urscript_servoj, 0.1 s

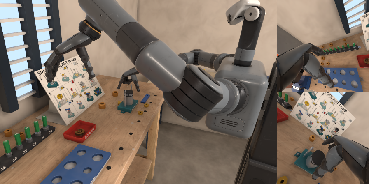R joints 64 61 -63 118 51 -72 66, 598 -99 126, 0 0 -100, 99 15 0, 71, tips 17 -13 122, 29 106 124, 6 44 76, -13 40 67. L joints 95 104 -64 94 -98 93 -132, 516 416 373, 0 0 -100, -79 -61 0, 96, tips 17 13 122, 29 -106 123, 6 -107 125, -18 -107 121. Torso joints 685. Base. Camera 68 860 588, 40 -82 -41, -89 -45 5
servoj([1.1185, 1.0726, -1.0972, 2.0621, 0.8832, -1.2582, 1.1471]) # right
rq_move(67) # right
set_thumb([0.017, -0.013, 0.122]) # right
set_index([0.029, 0.106, 0.124]) # right
set_middle([0.006, 0.044, 0.076]) # right
set_ring([-0.013, 0.040, 0.067]) # right
servoj([1.6506, 1.8111, -1.1100, 1.6449, -1.7048, 1.6299, -2.3094]) # left
rq_move(0) # left
set_thumb([0.017, 0.013, 0.122]) # left
set_index([0.029, -0.106, 0.123]) # left
set_middle([0.006, -0.107, 0.125]) # left
set_ring([-0.018, -0.107, 0.121]) # left
set_torso([0.685])
set_base([0.000, 0.000, 0.0000])

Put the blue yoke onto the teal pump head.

servoj([1.1270, 1.0887, -1.0807, 2.0748, 0.9050, -1.2744, 1.1469]) # right
rq_move(113) # right
set_thumb([0.017, 0.001, 0.124]) # right
set_index([0.028, 0.094, 0.126]) # right
servoj([1.6507, 1.8123, -1.1097, 1.6463, -1.7043, 1.6301, -2.3091]) # left
set_base([0.000, 0.000, 0.0003])
